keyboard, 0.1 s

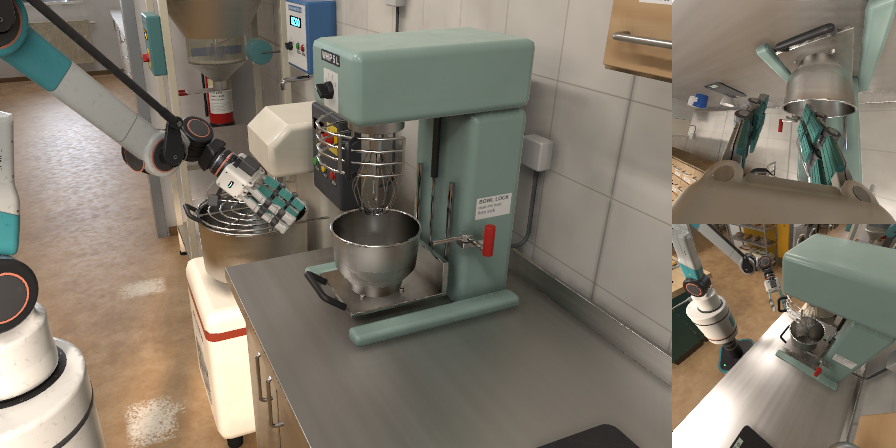R -110 513 1163, 78 61 -17, 28 -9 96, 52. Camera 769, -1 42 91, 100 1 0

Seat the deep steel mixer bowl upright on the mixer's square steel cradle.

-
